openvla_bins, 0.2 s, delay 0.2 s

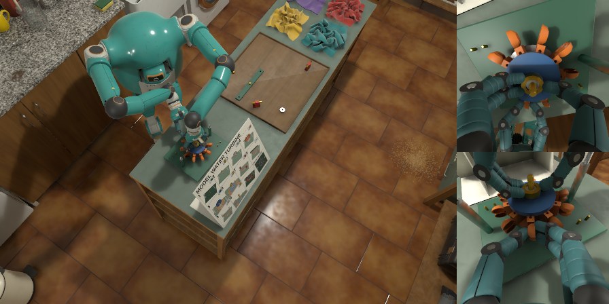R -195 -86 1649, 41 88 23, -86 46 -23, 7, tips 0 -14 146, 12 10 147, -12 11 147. L -157 -36 1604, -3 42 91, -80 54 -27, 25, tips 0 22 129, 12 -19 131, -12 -20 131. Base. Camera 1520, 2 -42 -91

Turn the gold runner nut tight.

121 112 124 128 128 128 41 128 123 127 128 133 128 128 133 128 128 128 128 128 128 128 20 128 128 128 128 128 128 128 128 128 128 128 128
